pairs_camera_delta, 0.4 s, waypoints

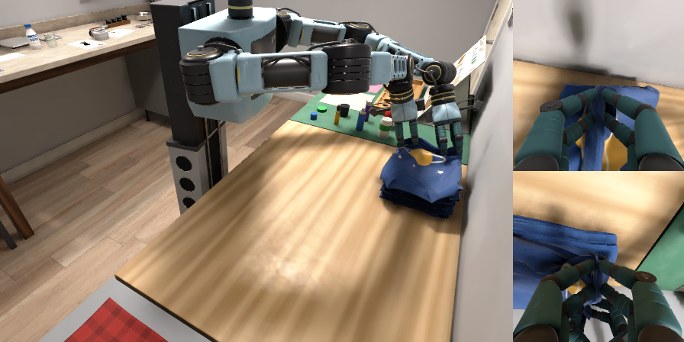R 448 -91 939, 35 80 48, 31 -58 75, 1, tips 19 -11 129, 19 7 128, -19 8 129, -19 -10 129. L 546 -54 892, 16 99 1, -41 8 -91, 2, tips 18 10 129, 19 -8 128, -19 -9 129, -19 9 129. Base. Camera 584, 0 -81 -58

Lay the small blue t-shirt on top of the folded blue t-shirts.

R: position x=+6 y=-2 z=+11 rotation rx=-0.6 ry=-1.4 rz=+1.2 grip=-1 thumb thumb_x=+0 thumb_y=+23 thumb_z=-13 index index_x=+0 index_y=-32 index_z=-24 middle middle_x=+0 middle_y=-34 middle_z=-25 ring ring_x=+0 ring_y=+35 ring_z=-26 | L: position x=+7 y=+0 z=+10 rotation rx=+0.1 ry=+0.2 rz=+0.0 grip=-2 thumb thumb_x=+0 thumb_y=-23 thumb_z=-14 index index_x=+0 index_y=+34 index_z=-24 middle middle_x=+0 middle_y=+33 middle_z=-25 ring ring_x=+0 ring_y=-35 ring_z=-25 | base forward=+0 left=+0 turn_left=+0.0
